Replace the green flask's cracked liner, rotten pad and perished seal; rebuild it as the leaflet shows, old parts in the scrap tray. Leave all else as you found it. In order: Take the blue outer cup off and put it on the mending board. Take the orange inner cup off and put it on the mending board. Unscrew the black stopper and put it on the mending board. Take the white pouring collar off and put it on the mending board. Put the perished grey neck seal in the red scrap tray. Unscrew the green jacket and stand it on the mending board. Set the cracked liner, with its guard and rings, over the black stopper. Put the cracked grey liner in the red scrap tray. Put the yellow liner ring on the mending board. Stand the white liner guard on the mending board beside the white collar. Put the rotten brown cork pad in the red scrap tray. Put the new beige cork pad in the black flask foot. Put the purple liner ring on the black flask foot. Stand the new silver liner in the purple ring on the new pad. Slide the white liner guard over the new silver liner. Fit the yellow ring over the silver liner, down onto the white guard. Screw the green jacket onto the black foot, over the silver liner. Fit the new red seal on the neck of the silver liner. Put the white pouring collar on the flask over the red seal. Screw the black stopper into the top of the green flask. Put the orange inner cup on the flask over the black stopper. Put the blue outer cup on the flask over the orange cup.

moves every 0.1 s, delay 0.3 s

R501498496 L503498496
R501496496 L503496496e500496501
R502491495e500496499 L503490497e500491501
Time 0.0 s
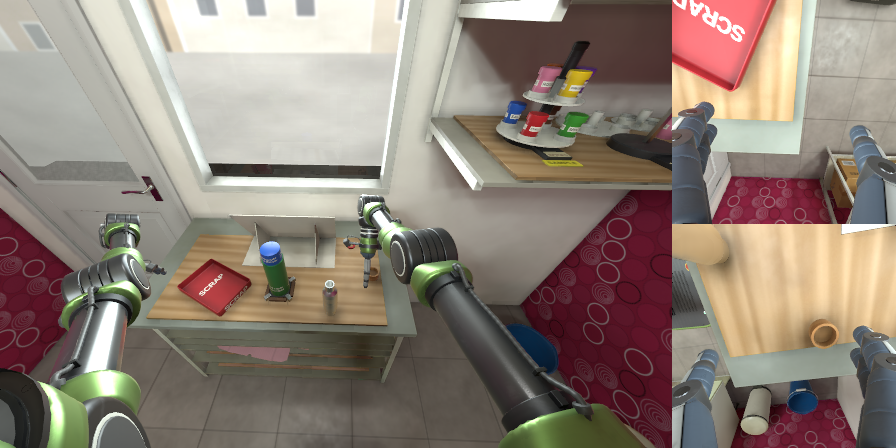C542 R525676385500600500508500600126t500425646i512574647m488574647e539589322 L338676362500600500491500400126t500575645i512426647m488426647e390599312

R502484496e500485500 L503482497e501484501
R502475496e500473501 L503475496e502485499
R501469495e500464502 L503468496e503488497
R501470495e500469501 L503470495e503485498
R501472495e500475500 L503472496e501479499
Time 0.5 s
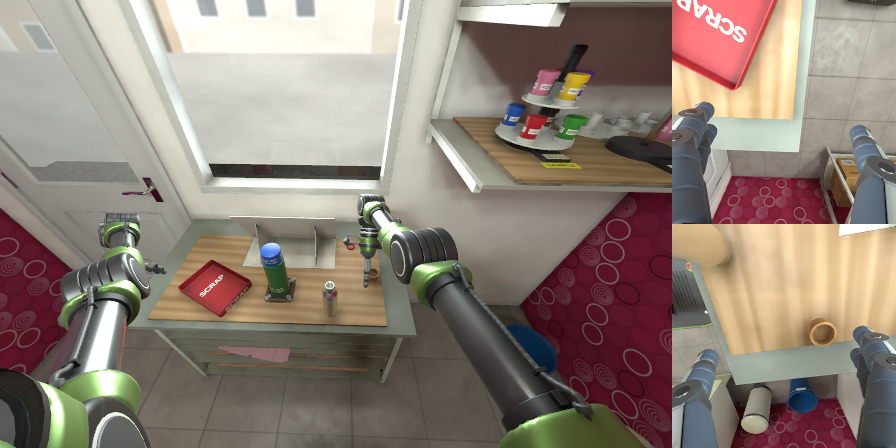C542 R525675385500600500508500600126t500425646i512574647m488574647e539590322 L338675362500600500492500400126t500575645i512426647m488426647e390599312

R502476495e500483499 L503475496e500472501
R502477494e500483498 L503475497e500470502
R502476494e500482499 L503474497e500472502
R502476495e500483499 L503475497e500472502
R502476495e500482499 L503475496e500473501
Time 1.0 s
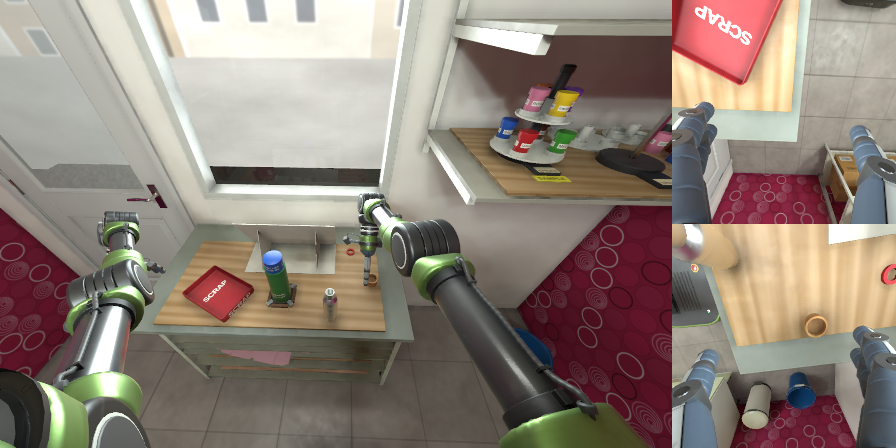C542 R525673385500600500508500600126t500425646i512574647m488574647e539585323 L338674362500600500492500400126t500575645i512426647m488426647e390603311

R502477494e500484498 L502475496e500471502
R502476494e500483499 L502474496e500473501
R501477494e500484498 L502475497e500472502
R501478495e500485499 L503476497e500474502
R501480494e500488498 L503478497e500474502
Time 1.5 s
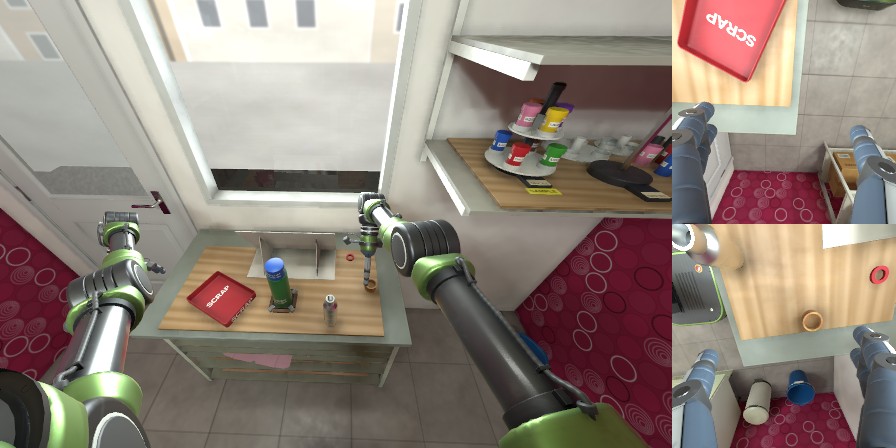C542 R525673385500600500508500600126t500425646i512574647m488574647e539585323 L338674362500600500491500400126t500575645i512426647m488426647e390603311

R502484494e501498496 L503483496e498465504
Re501506495 L503489496e498469504
L503494496
hold
hold
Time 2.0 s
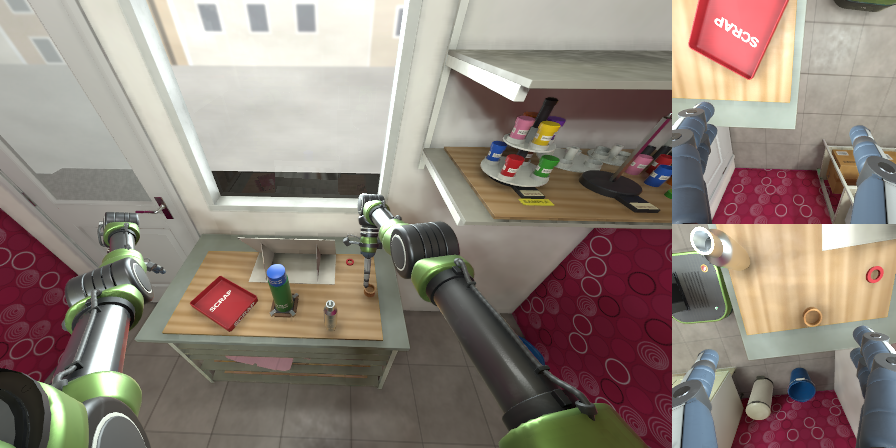C542 R525675385500600499508501600126t500425646i512574647m488574647e539586323 L338675362500600500492500400126t500575645i512426647m488426647e390602311

hold
hold
R502498497501501499500t500501500i500499500m500499500 L503498497t500499500i500501500m500501500
R506499499502504496500t500509500i500491500m500491500 L506503502502501501500t500491500i500509500m500509500
R507500499502505496500t500512500i500488500m500488500 L507504503t500488500i500512500m500512500
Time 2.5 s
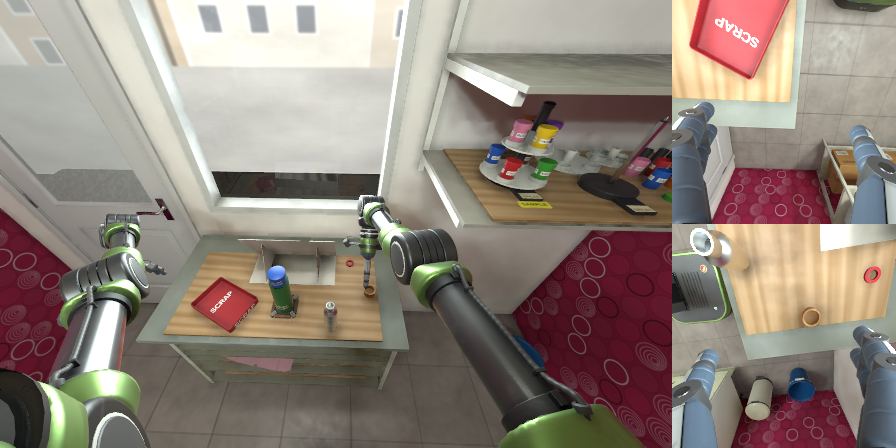C542 R525676385500600500508500600126t500425646i512574647m488574647e539589322 L338676362500600500492500400126t500575645i512426647m488426647e390598312

Rt500511500i500489500m500489500 L506502501502501501500t500489500i500511500m500511500
Rt500510499i500490499m500490499 L504499498t500489500i500511500m500511500
Rt500511500i500489500m500489500 Lt500489500i500511500m500511500
Rt500511500i500489500m500489500 Lt500492500i500506500m500506500
Rt500512500i500488500m500488500 Lt500492501i500506501m500506501
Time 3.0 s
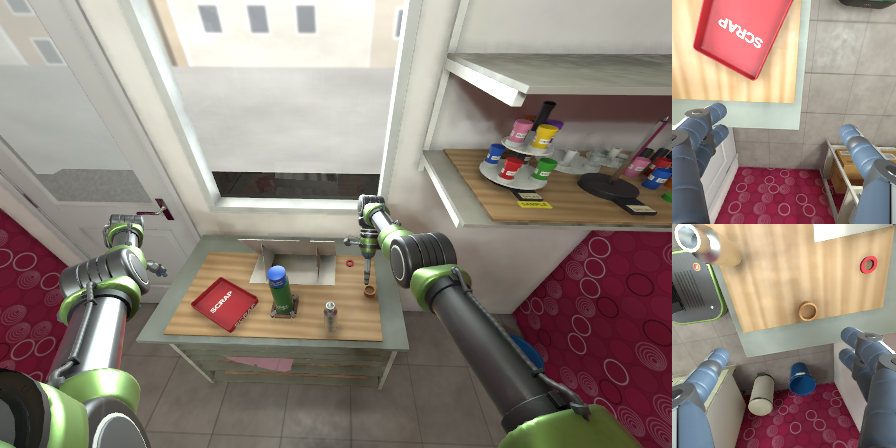C542 R526676386504600501513498599107t500437646i512561647m488561647e539591321 L339678364499600502490502400108t500563646i512438647m488438647e390596313

Rt500511500i500489500m500489500 Lt500498500i500502500m500502500
Rt500508500i500494500m500494500 Lt500493500i500505500m500505500
Rt500502500 Lt500481499i500515500m500515500
Rt500507500i500494500m500494500 Lt500498500i500501500m500501500
Rt500518497i500486498m500486498 L504498497t500504499
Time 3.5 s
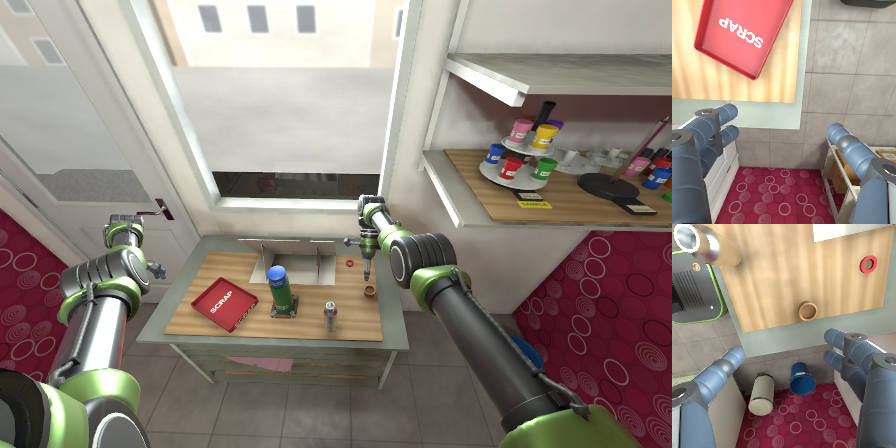C542 R526676386504600501513498599075t500454646i512545647m488545647e539592321 L339678364499600502490502400087t500552646i512448647m488448647e390596313

Rt500506500i500496500m500496500 L508498501501503500500i500494499m500494499
Rt500495500i500503500m500503500 L516499509502506499500
L527501519503511498500t500502500e516511507
L539502528504517497500e523517509
L552503536505522496500
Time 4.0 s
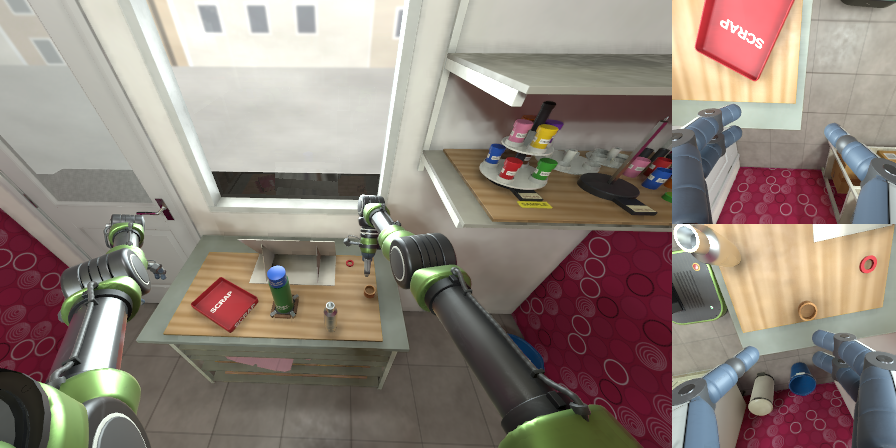C542 R526676386504600501513498599053t500466645i512536646m488536646e539592321 L339678365499600502489502401082t500550645i512451647m488451647e390596313

L564503542506527495500
L576504545507532494500
L589504545507536494500
L601503542507541494500
L611502536507545494500
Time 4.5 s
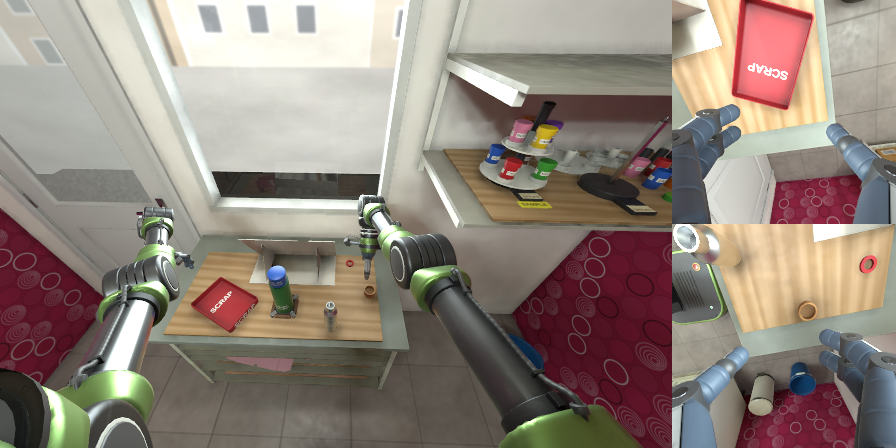C542 R526676386504600501513498599069t500456645i512542647m488542647e539592321 L358680380507599508461510408084t500551645i512450646m488450646e400604316

L620501527507548495500
L626499516506551495500
L629497504506553496500
L628495491505554498500
L625494478505555499500
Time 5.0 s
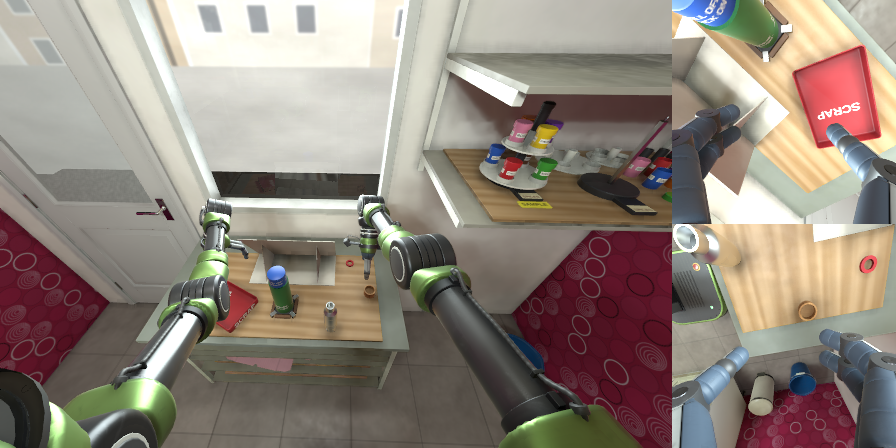C542 R526676386504600501513498599069t500456645i512542647m488542647e539592321 L403681397521597508416522451084t500551646i512450646m488450646e423620316

L619492466505555501500
L610490456505554502500
L601489447505552503500
L589488442506550504500
L576486440506547505500
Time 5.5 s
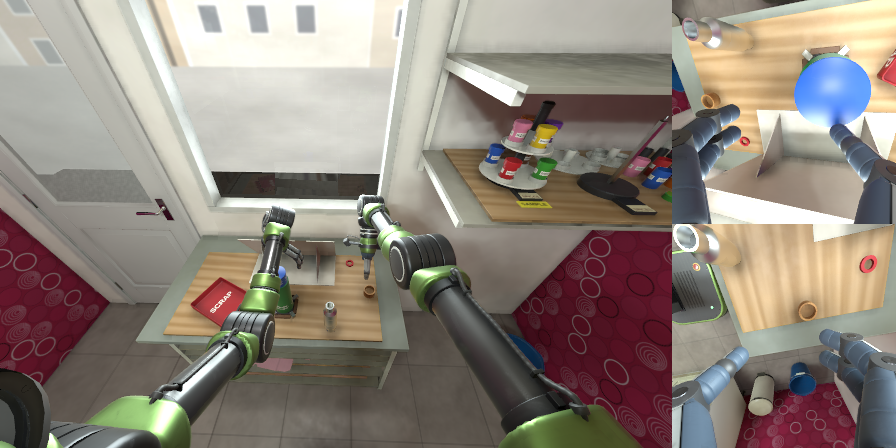C542 R526676386504600501513498599069t500456645i512542647m488542647e539592321 L456679391524597496407524529089t500556645i512450646m488450646e448637304

L564485440506544506500
L552485443506540506500
L542486447506536505500
R500498496 L533486453506531505500
L525487459506526504500
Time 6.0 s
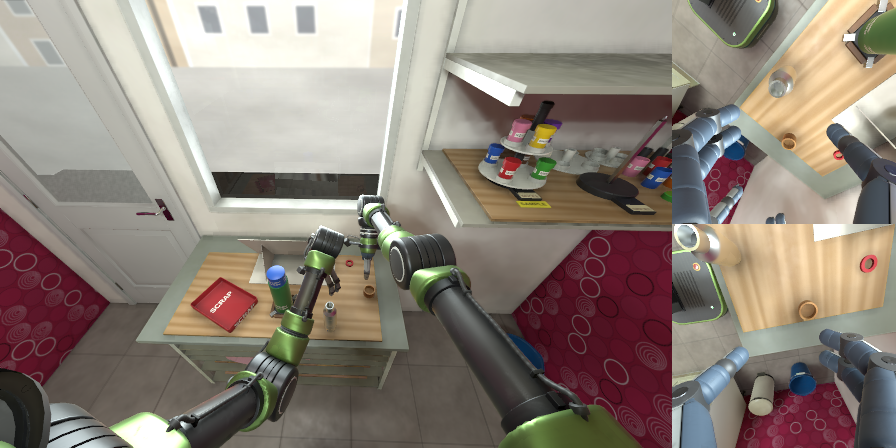C542 R525676386504600501513498599069t500456645i512542647m488542647e538592321 L491674366511599492448512584084t500551646i512450646m488450646e461650285

L519489466505521504500
L513492474503516503500
L508494483502510502500
L504497491501505501500
L501498496
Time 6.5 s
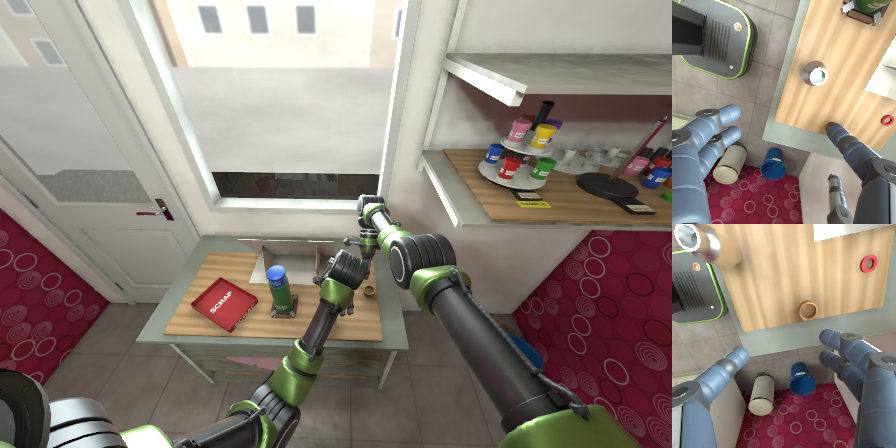C542 R526676386504600501513498599069t500456645i512542647m488542647e538592322 L503669349501600499487501599084t500551646i512450646m488450646e462655270

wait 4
L500499498
L500499497
hold
hold
hold
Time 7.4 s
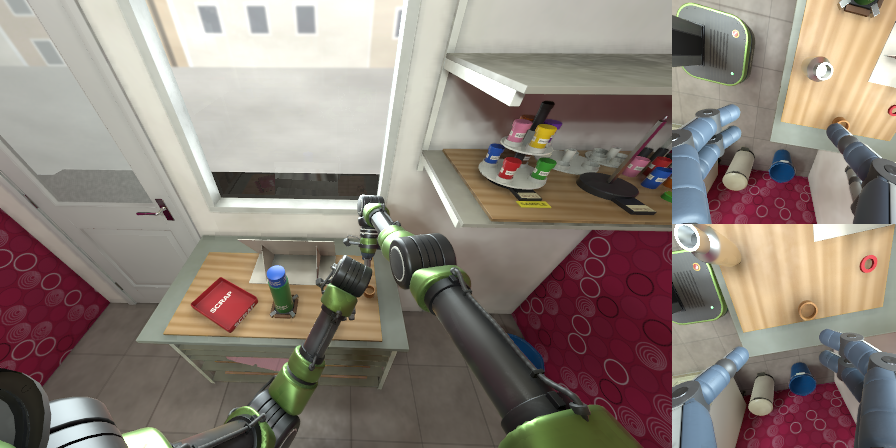C542 R526676386504600501513498599069t500456645i512542647m488542647e538592322 L504668346500600500493500600084t500551646i512450646m488450646e462656268

hold
R502499497501501499500
R507499501502504497500
R514500506505508494500
R522501510507513492500
R529501515509517489500e509511497
R537500517511522487500e512518496 L500499499
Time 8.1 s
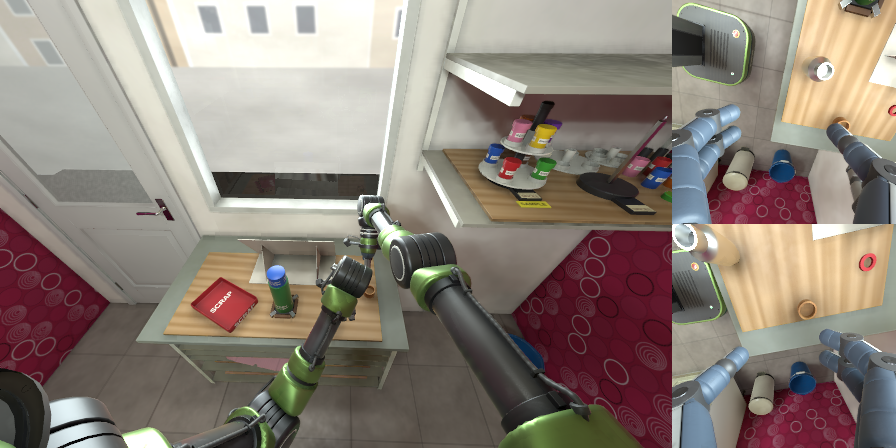C542 R526676387505600502514497599069t500456645i512542647m488542647e538592322 L504668345500600500493500600084t500551646i512450646m488450646e462656267

R543499519514527485500e513525495
R550497519516532483500e515525493
R555495517518536483500
R558493514519540483500
R561490509520544484500
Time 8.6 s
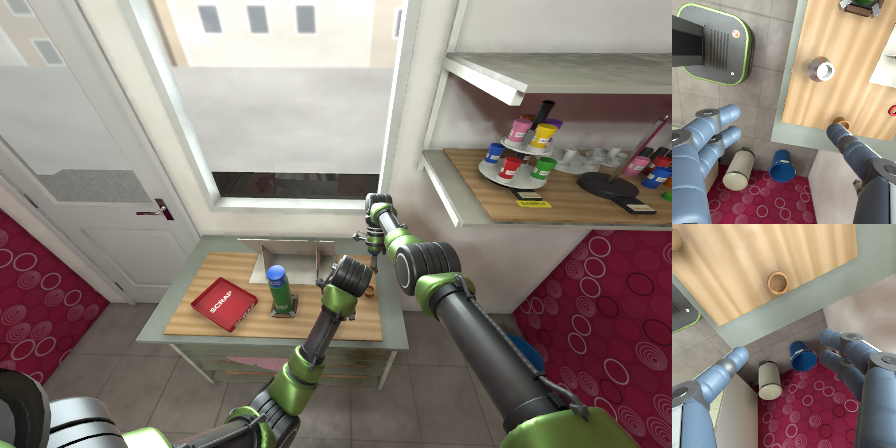C542 R539677395523597511538480590069t500456645i512542647m488542647e542598320 L504667345500600500493500600084t500551646i512450646m488450646e462656268

R562488504521548486500
R561487497523551488500
R558486492524553490500
R554486486525553492500
R549486482526553495500
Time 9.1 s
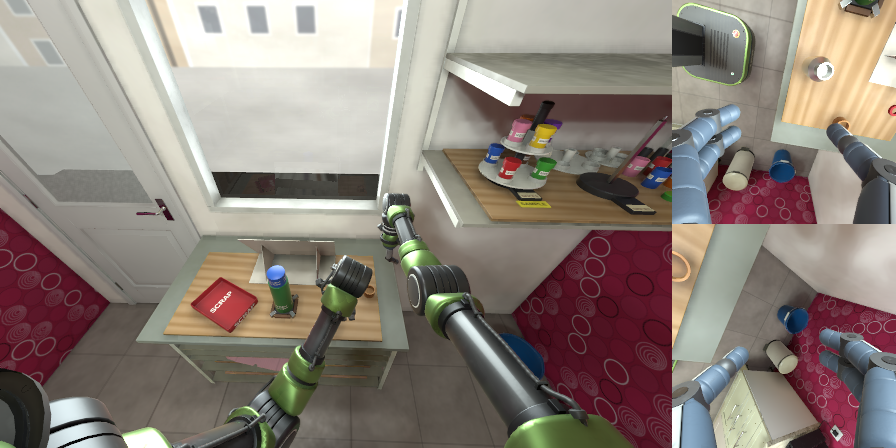C542 R565674401553584512572448546069t500456645i512542647m488542647e550610316 L504667345500600500493500600084t500551646i512450646m488450646e462656268

R543487479526553498500
R538488478527552501500
R533489478527549504500
R527490479527545505500
R523490481526542507500
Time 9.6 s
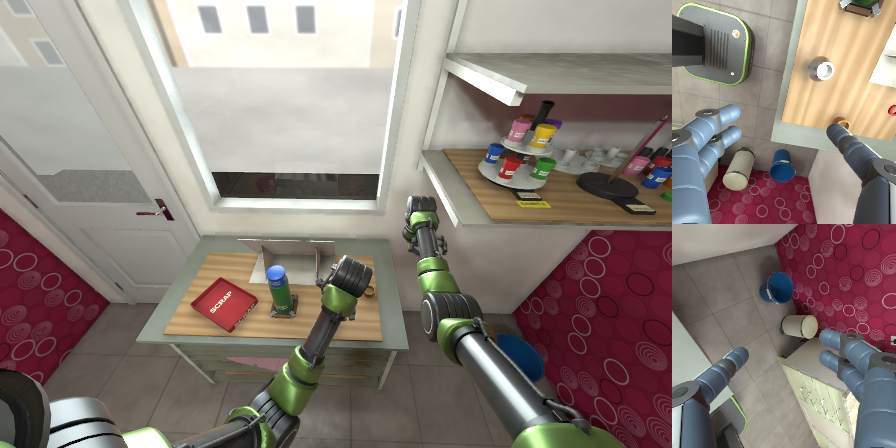C542 R588668396564576493570438464069t500456645i512542647m488542647e558624307 L504667345500600500493500600084t500551646i512450646m488450646e462656268

R518490483525538507500
R517489485523534508500
R521487484522530508500
R525487483520526508500
R510499492500499501500 L510496492 B500500500
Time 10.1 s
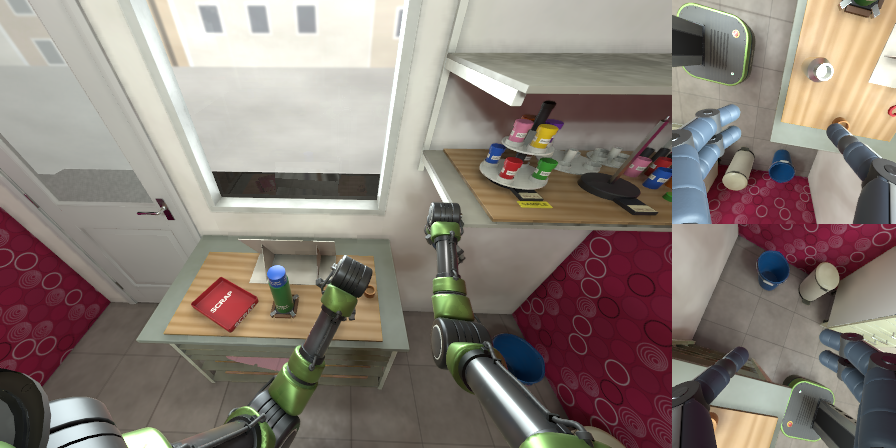C542 R599665388549586486530468410069t500456645i512542647m488542647e564635296 L505668345500600500493500600084t500551646i512450646m488450646e463656267

hold
hold
hold
hold
R503500497500500500500 L504499497 B500500500
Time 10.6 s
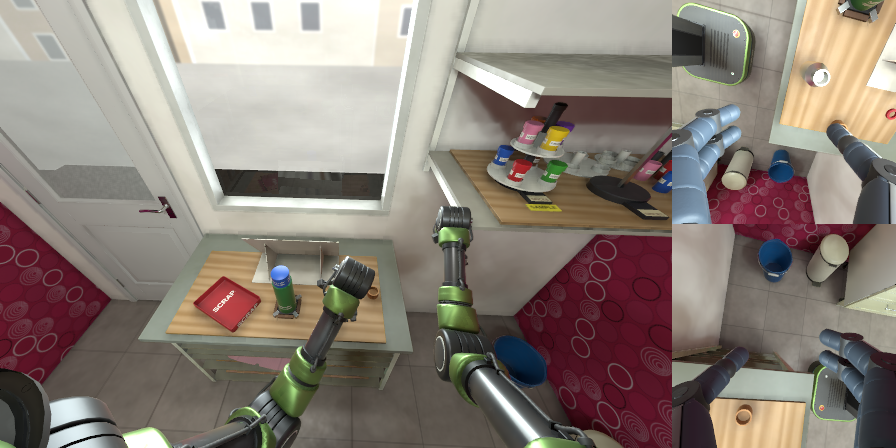C542 R601663385543590489517480403069t500456645i512542647m488542647e567638291 L507667343500600500493500600084t500551646i512450646m488450646e466656265

R500500497
R496500497
R494499497
R495499498
hold
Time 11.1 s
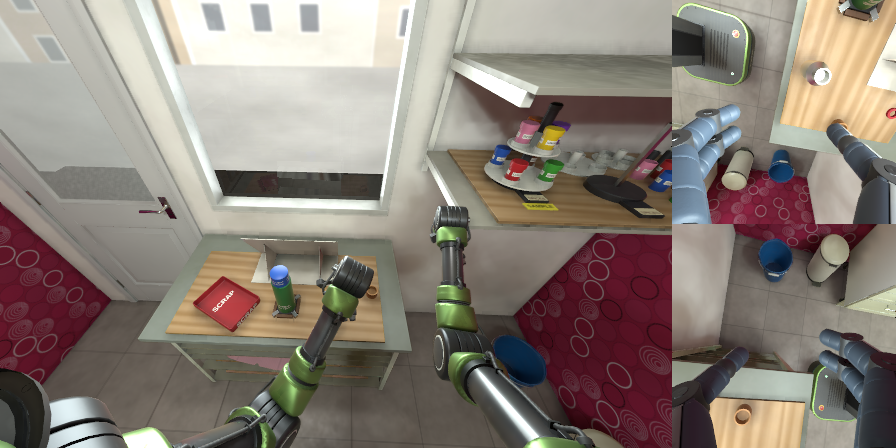C542 R599663386543590489518480404069t500456645i512542647m488542647e565638293 L506667344500600500493500600084t500551646i512450646m488450646e464656266

hold
hold
B500500500
B501503501
B504511503
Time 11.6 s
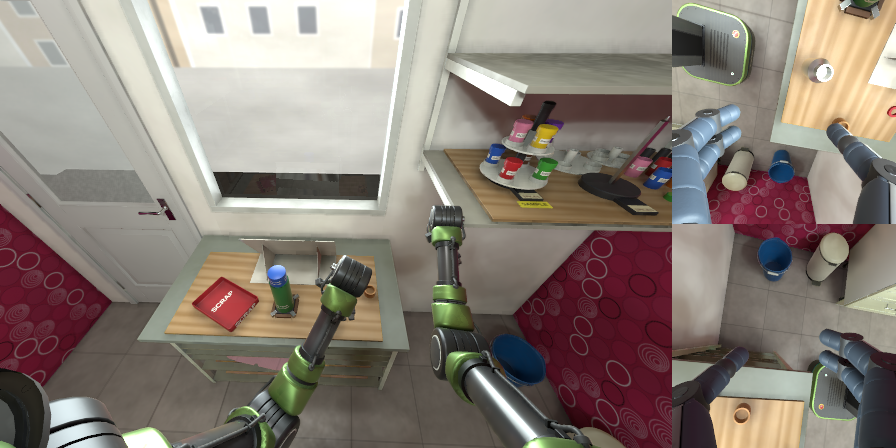C542 R595664387542590489517480404069t500456645i512542647m488542647e562638295 L504667346500600500493500600084t500551646i512450646m488450646e462656268

B508520507
B512529510
B515538514
B518546517
B520552519
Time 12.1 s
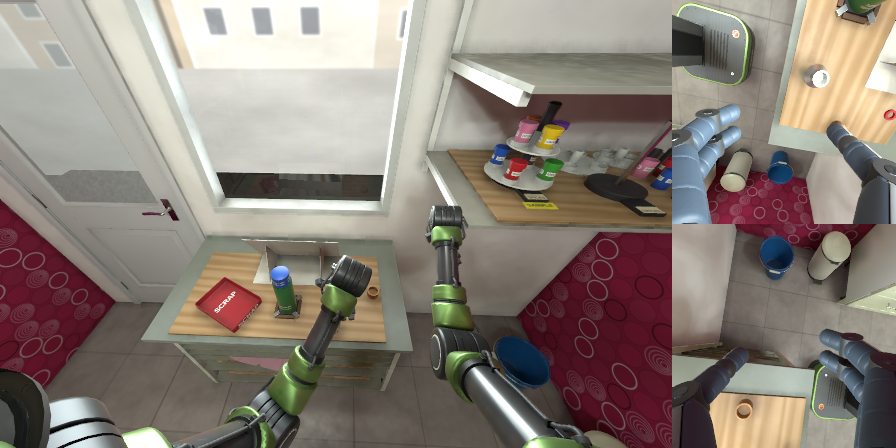C542 R594664388542590489517481403069t500456645i512542647m488542647e559638296 L503667346499600500493500600084t500551646i512450646m488450646e459656269

B522557520
B523561521
B524563522
B525564523
B525564523
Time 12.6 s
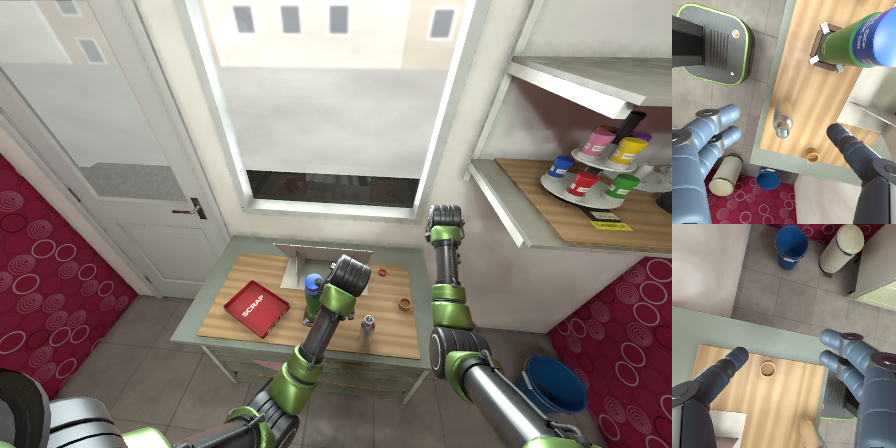C542 R595664387543590489517480404069t500456645i512542647m488542647e561637295 L504668346500600500493500600084t500551646i512450646m488450646e461656268

B524563523
B523560521
B521556520
B519550518
R502499497 B517543516
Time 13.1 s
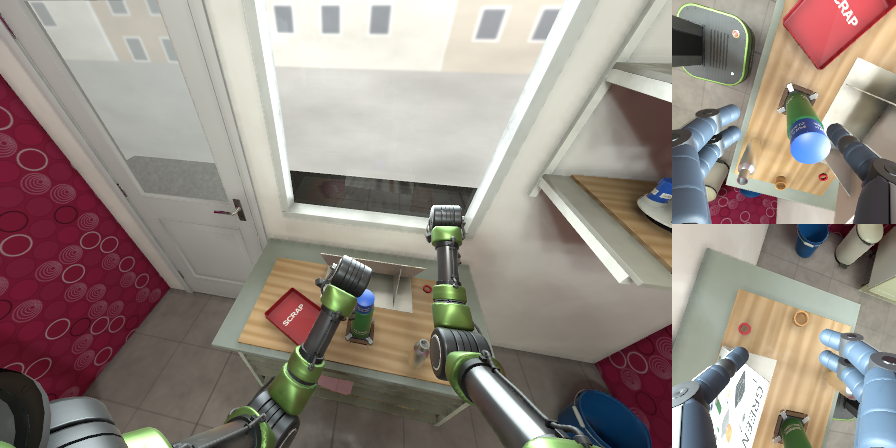C542 R595664387543590489517480404069t500456645i512542647m488542647e562638294 L504667345500600500493500600084t500551646i512450646m488450646e462656267

B514535512
B511527509
B507518506
B504508504
hold
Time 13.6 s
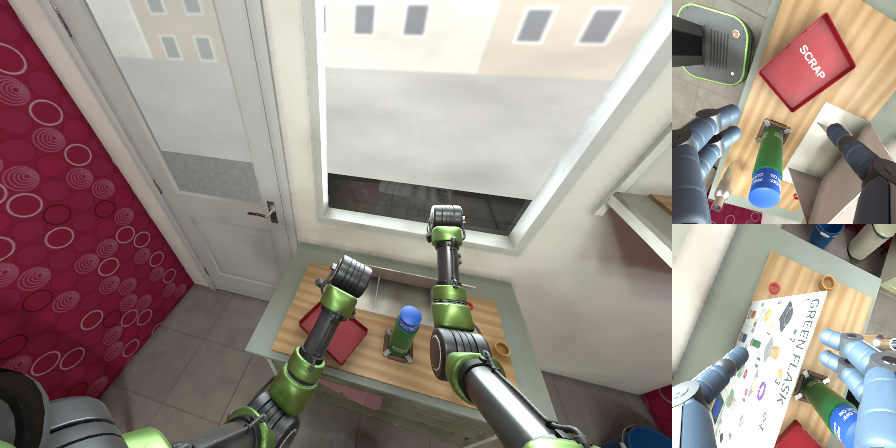C542 R596663387543590489517480404069t500456645i512542647m488542647e564638294 L505667345500600500493500600084t500551646i512450646m488450646e463656267

hold
hold
hold
hold
hold
